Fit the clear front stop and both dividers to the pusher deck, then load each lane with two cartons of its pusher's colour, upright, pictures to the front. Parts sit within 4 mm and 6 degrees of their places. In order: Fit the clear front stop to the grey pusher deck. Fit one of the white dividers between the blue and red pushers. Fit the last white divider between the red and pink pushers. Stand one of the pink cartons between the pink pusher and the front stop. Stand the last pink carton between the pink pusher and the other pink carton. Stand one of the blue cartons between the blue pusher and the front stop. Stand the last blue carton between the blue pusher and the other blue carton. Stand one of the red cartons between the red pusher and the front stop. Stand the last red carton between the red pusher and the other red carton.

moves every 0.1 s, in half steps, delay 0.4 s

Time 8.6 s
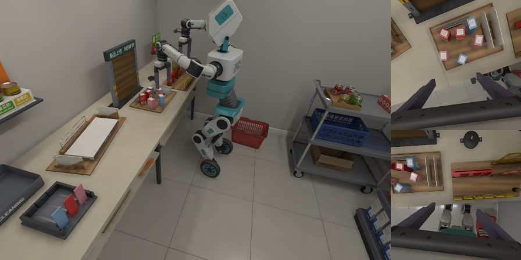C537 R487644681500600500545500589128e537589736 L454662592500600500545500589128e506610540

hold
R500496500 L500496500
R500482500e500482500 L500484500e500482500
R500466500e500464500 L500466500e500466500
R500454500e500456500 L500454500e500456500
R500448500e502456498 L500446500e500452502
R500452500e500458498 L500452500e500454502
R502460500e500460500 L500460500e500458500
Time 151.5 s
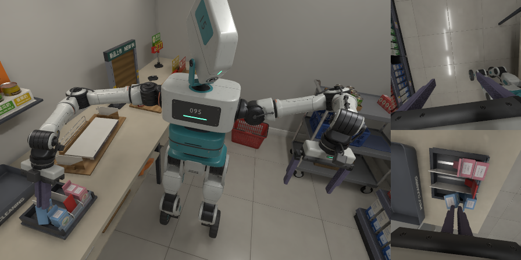C537 R372681359484594469596508474010e378620455 L604639363500600500403500523128e642587426

R499494504
R497486507500494500511
R498482513500486498500
R495486515501478496527
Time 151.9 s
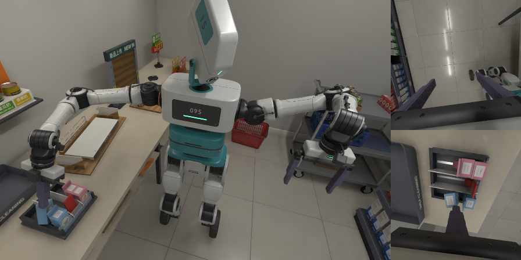C537 R372680360484594469596508474000e378620455 L604639363500600500403500523128e642587426

R488498514499470496500
R486506515499468496540
R487508517499468494521
R490506514497472496510
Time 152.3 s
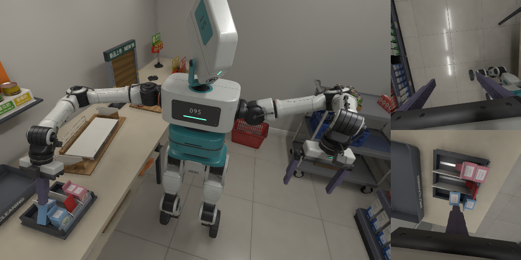C537 R371677362488594468598506483000e377620458 L604639363500600500403500523128e642587426

R492504510498480498500
R493502505498486498500
R496502503
hold
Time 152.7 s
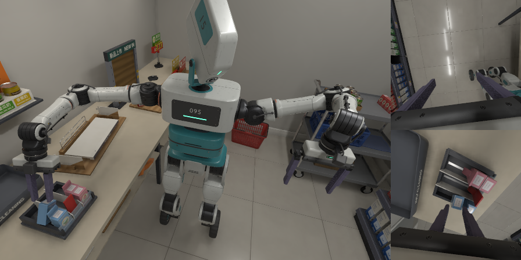C537 R369679365499594465600503506050e377620463 L604639362500600500403500523128e642587426

hold
hold
R502502502498506500500
R505506503494514503497
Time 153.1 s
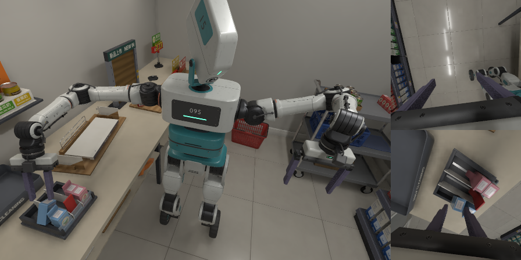C537 R368679366502593464599503513050e377620464 L604639362500600500403500523128e642587426

R508508509489520504500
R510508508484524503500
R510510508482526503500
R509512506484524503497
R506518501490514500500
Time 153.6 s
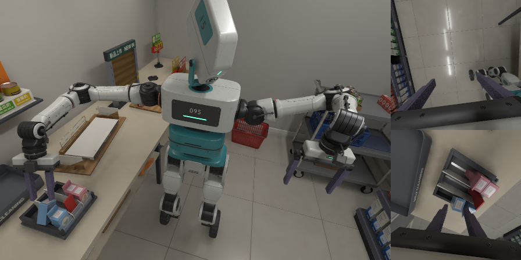C537 R368680366499593463600504507050e376620466 L604639362500600500403500523128e642587426

R501520492496506499500
R496522489
R496522489
R498520488
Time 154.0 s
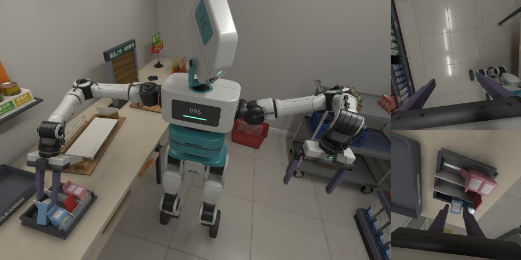C537 R371682368488587452599506487044e377619475 L604639363500600500403500523128e642587426

R498516490
hold
R500502498
R500500500498500500497
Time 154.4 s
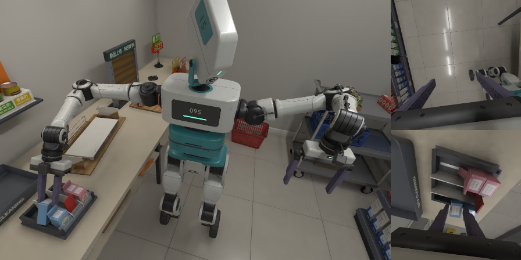C537 R370686366488587452599506485044e377620473 L604639362500600500403500523128e642587426

hold
hold
R500500500500500500497
hold
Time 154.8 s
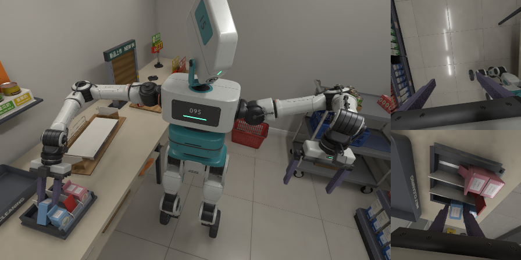C537 R370689365488587452599506485044e377620472 L604639362500600500403500523128e642587426

R500500500500500500497
hold
R500500500500500500497
hold
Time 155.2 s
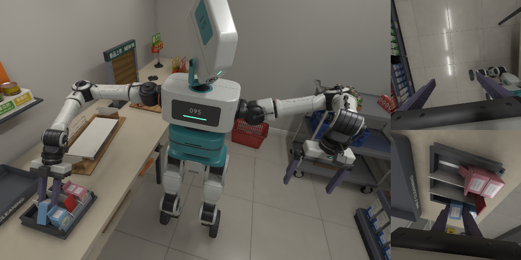C537 R370689365488586451599506485038e377620472 L604639362500600500403500523128e642587426

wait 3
R500488502
R501476504502500500500
R503464506504500499500
R503458504508502499500
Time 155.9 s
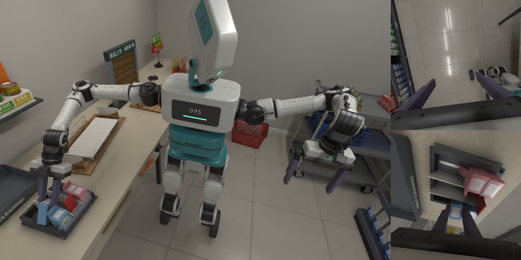C537 R370689365488586451599506485035e377620472 L604639362500600500403500523128e642587426

R502450498518506499500
R502448491530510496500
R504446487534512496500e506490403
R504446489534514496500e514482400 Le500498500
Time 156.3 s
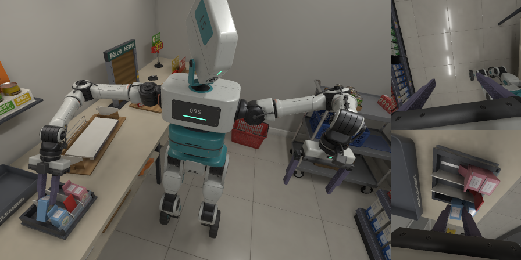C537 R370683366488588453599506485035e377620473 L604639362500600500403500523128e642587426

R508446488534514498500e522478398 Le500502500
R516452487533512500500
R532468484525508503500
R546486483518504507500
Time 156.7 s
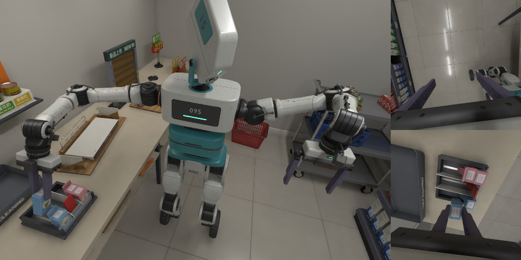C537 R371670364488597477597507478035e378618453 L604639362500600500403500523128e642587426

R554496482512502508500
R556500482509500506500
R556502482509500506500
R550504483507500507500
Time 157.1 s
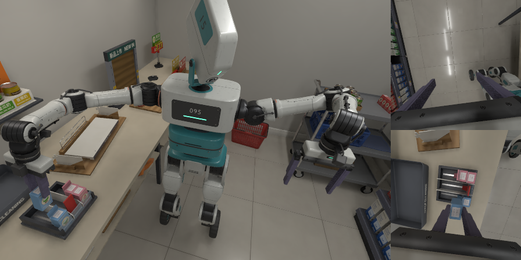C537 R376663361487599496596512474035e383614438 L604639362500600500403500523128e642587426

R530516488505500503500
R508530497502500502500
R494532501
R492524501
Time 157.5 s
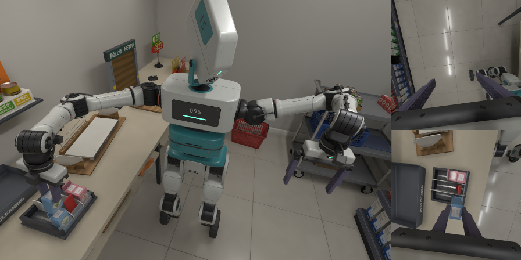C537 R389664357481598505595520475035e389613426 L604639362500600500403500523128e642587426

R496512501
hold
hold
hold
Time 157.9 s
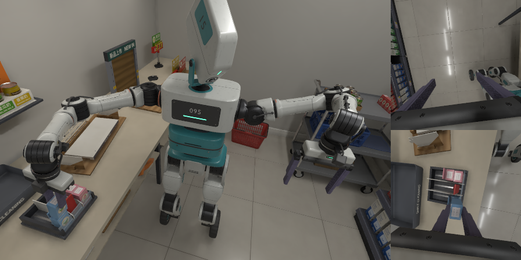C537 R389670356480598506595521475035e390616425 L604639362500600500403500523128e642587426

R489498504
R475500507
R461500509
R454502513502502500500
R448504516
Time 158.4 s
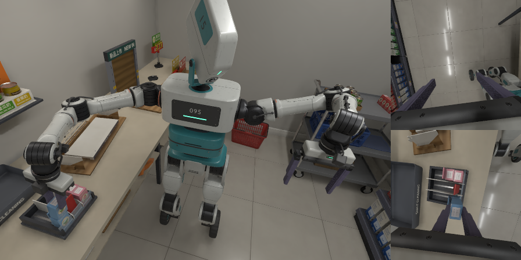C537 R388670357480598506595521475035e389616426 L604639362500600500403500523128e642587426

R452508515500500502500
R461522511
R473538507
R481550506
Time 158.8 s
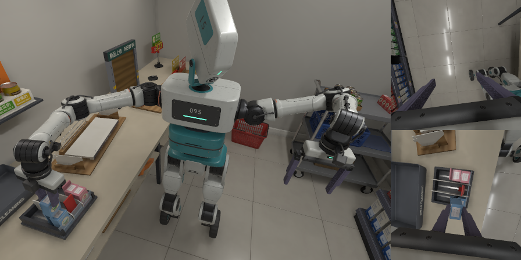C537 R379671359481598506595520474035e387616429 L604639362500600500403500523128e642587426

R487554505
R490550502500500500500
R490546502499500496500
R494538501498500490500
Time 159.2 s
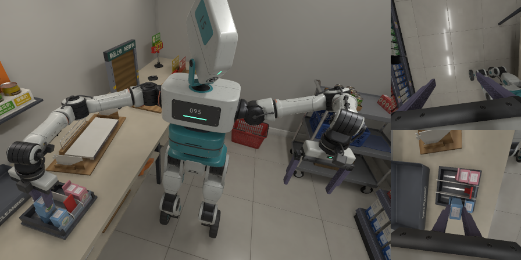C537 R373677360481598506595520475035e386618431 L604639362500600500403500523128e642587426

R496530501495500487500
R498526500495500485500
R498524500495500485500
R498522500495500485500
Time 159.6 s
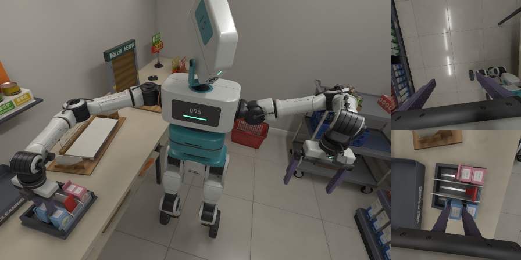C537 R371687361484599505595517474035e386622432 L604639362500600500403500523128e642587426

R498518502495502487500
R498512500
R498506500500500498500
hold
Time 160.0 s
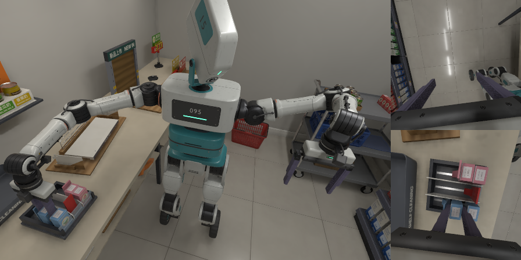C537 R371693361497600502597504474035e385625434 L604639362500600500403500523128e642587426

hold
R500504500502500500507
hold
hold
hold
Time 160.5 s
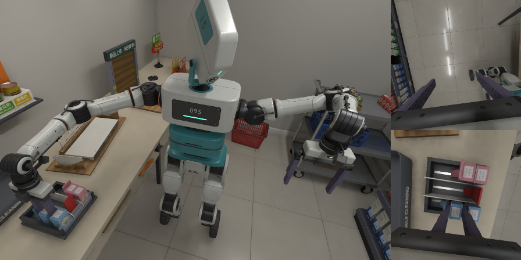C537 R371694361500600500596500473035e385625435 L604639363500600500403500523128e642587426

hold
R500504500500500500500
R500498500
R500486500
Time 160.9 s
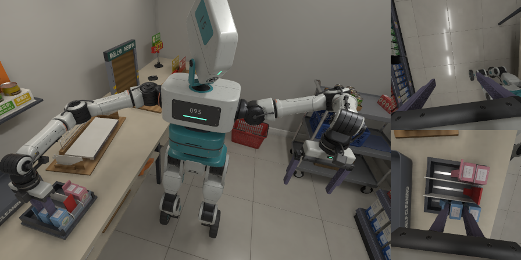C537 R371694361500600500596500473042e385625435 L604639363500600500403500523128e642587426

R502472500
R502462500
R510466498
R523478494
R533484490
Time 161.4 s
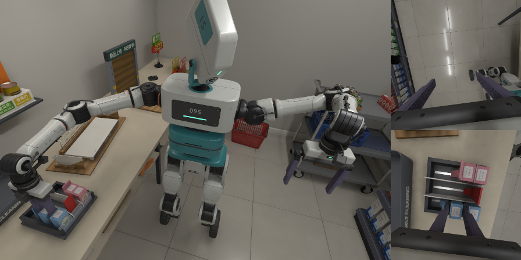C537 R371693361500600501596500474042e385625435 L604639362500600500403500523128e642587426

R537484489
R528470499
R511448514500498500500
R496450543500494500503
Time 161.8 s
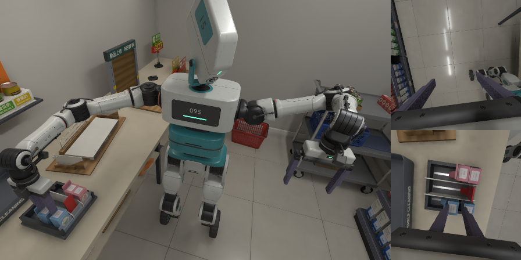C537 R374687360500600501596500473042e385623435 L604639362500600500403500523128e642587426

R488476577500490500500
R482496599502490500505
R481502603502490498500
R482502603502488498500
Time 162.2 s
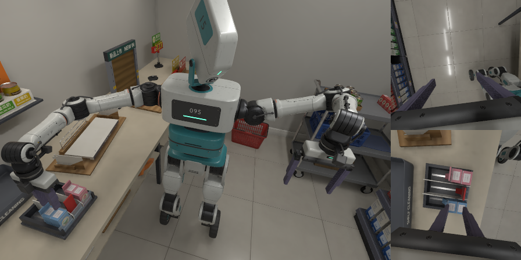C537 R379679362500600500597500475042e384621435 L604639362500600500403500523128e642587426

R482502603500488498500
R481502603502488500503
R481502603502488500500
R481502603502490498500
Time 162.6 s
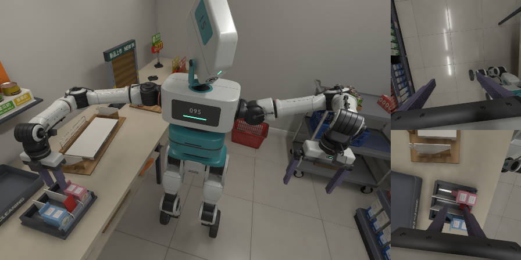C537 R375677383500600500598500482047e378620454 L604639362500600500403500523128e642587426

R481500603502490498500
R481502603500488500500e524486595
R482502603500488500500e531494592
R482502603502490500500e539488590
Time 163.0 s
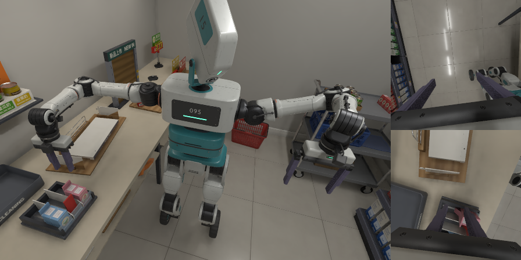C537 R371678405500600500600500491050e377617477 L604639362500600500403500523128e642587426

R481502603502490500500e541488580
R481500603502488500500
R480500601500488498500
R482502599502490500500
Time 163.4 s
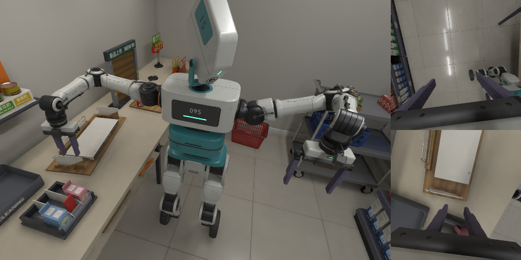C537 R367678428500600500600500500050e383614499 L604639362500600500403500523128e642587426

R482502589502492500500
R486500570500492500500e538500538
R490500547500494500500e525504524
R495500525e512504512
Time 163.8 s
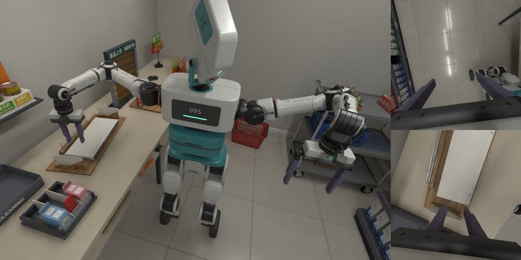C537 R362678451500600500600500508050e393611517 L604639363500600500403500523128e642587426

R498500511
hold
hold
hold
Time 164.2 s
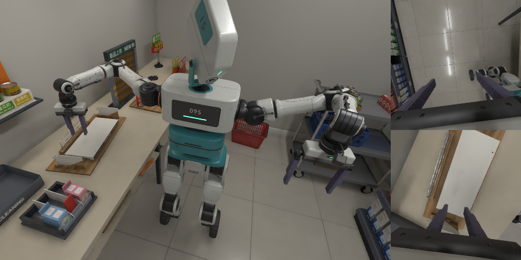C537 R360678464500600500599500513050e402611526 L604639363500600500403500523128e642587426

B498500497
B491500488
B482500476
B472501463
R501500506 L498498502 B464502452
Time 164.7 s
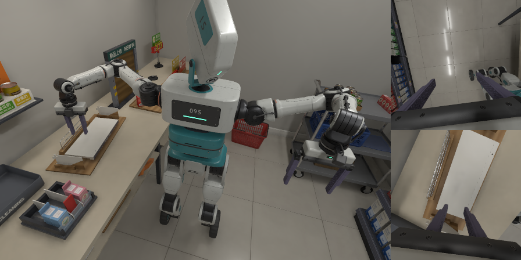C537 R360678465500600500599500513050e403611526 L604639362500600500403500523128e642587426

B457502442
B451503434
R500500502 L500498500 B447503429
L500498500 B445504426
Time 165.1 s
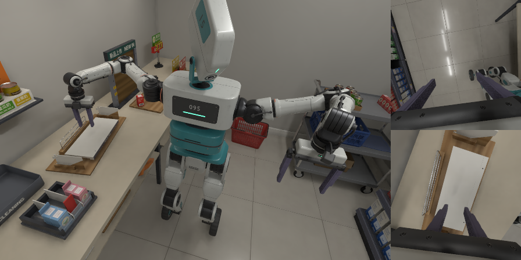C537 R363679487500600501600500505050e408611541 L597639364500600500405500531128e640587424

B444504424
B445504425
B448504429
B452503435
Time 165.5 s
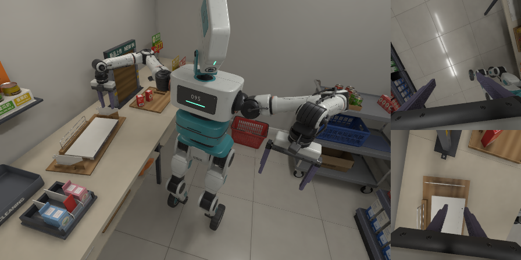C537 R377679539500600500599500484050e432611580 L581639370500600500413500549128e636587421

B458502443
B465502452
R498500498 L500502498 B473501463
B482500475
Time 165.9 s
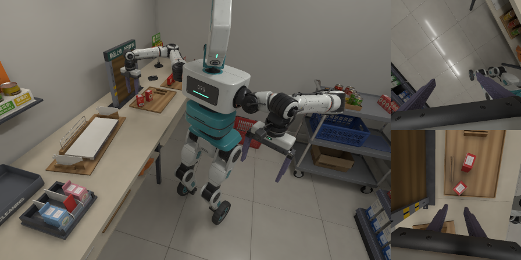C537 R405679590500600500593500463050e468611619 L566639380500600500426500568128e630586417

R497500496 L500502498 B491500488
L500500500
R497500496 L502502498
hold
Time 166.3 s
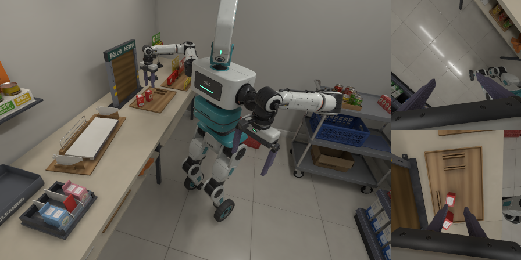C537 R426678618500600500587500450050e496611639 L559639388500600500436500577128e627587416

hold
hold
hold
hold
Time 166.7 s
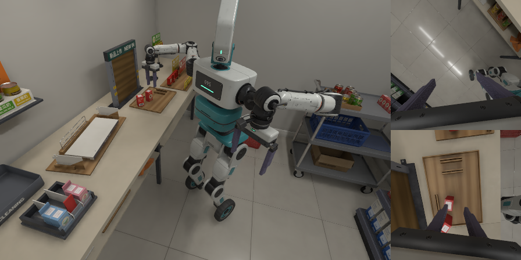C537 R428678619500600500586500450050e500611642 L558639388500600500437500578128e626587416

R492508501
R485516505
R475528507
R469536508
R475542507
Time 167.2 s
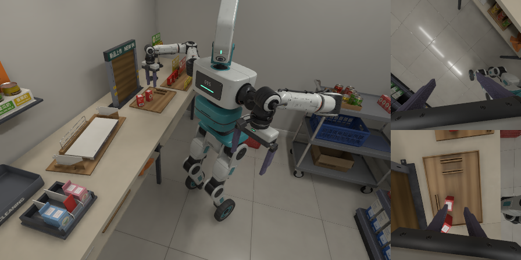C537 R428679619500600500586500449050e499611642 L558639388500600500437500578128e626587416

R484542503
R494538501
R498534500e498508500
R500530500e498510500
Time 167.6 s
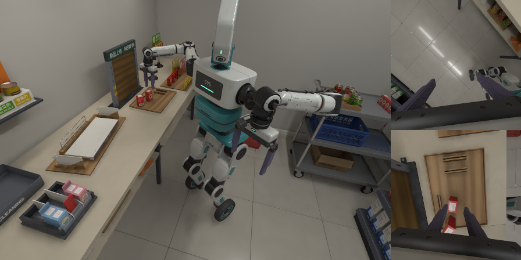C537 R422685621501600500586500449050e493611641 L558639388500600500437500578128e626587416

R500522500
R500512500
R500504500
hold
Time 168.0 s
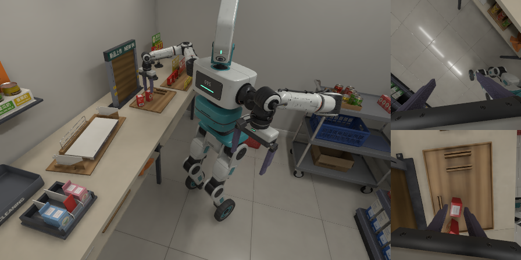C537 R421694621500600500586500450050e492613641 L558639388500600500437500578128e626587416

R500500500500500500497
hold
hold
R500500500500500500497
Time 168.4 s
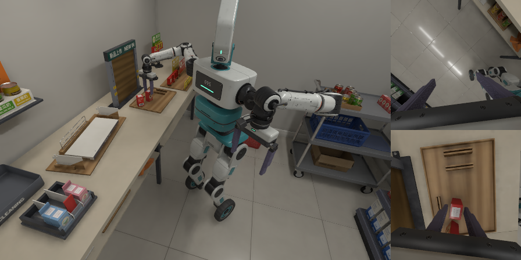C537 R421696621500600500586500449050e492613641 L558639388500600500437500578128e626587416

hold
R500500500500500500497
hold
R500500500500500500497
hold
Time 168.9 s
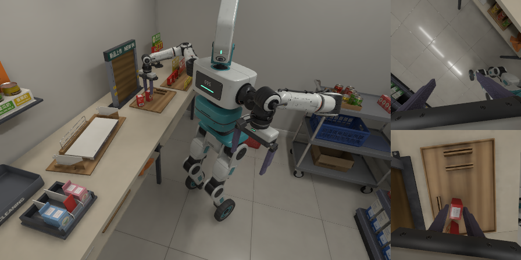C537 R421696621500600500586500449044e492613641 L558639388500600500437500578128e626587416

R500500500500500500497
hold
R500500500500500500497
hold
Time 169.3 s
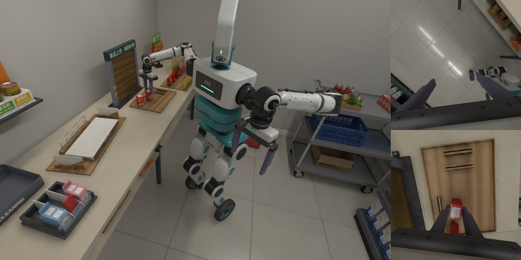C537 R421696621500600500586500449038e492613641 L558639388500600500437500578128e626587416

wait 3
R500488500
R500472500
R500446500
R500424500
